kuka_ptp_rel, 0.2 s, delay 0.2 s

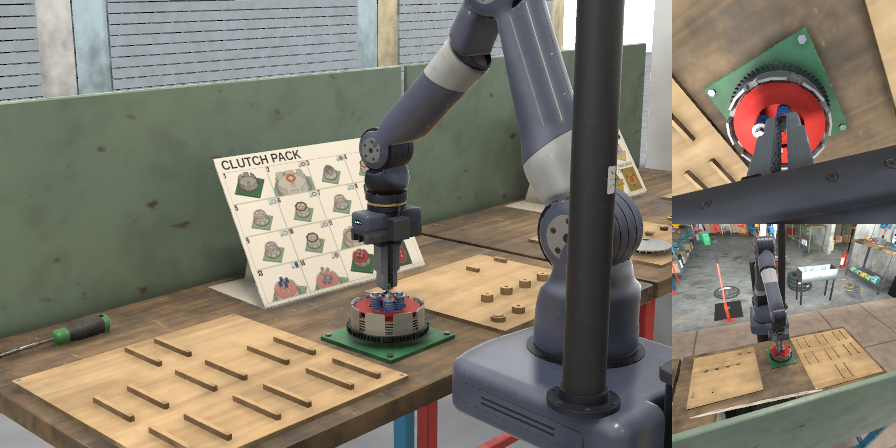R joints -9 28 105 0 46 -166, 425 61 958, 0 0 -100, -8 -100 0, 9. Torso joints 546. Base. Camera -756 1048 1422, 78 -58 -23, -60 -80 -2

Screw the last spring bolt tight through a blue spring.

GRIP(0.2)
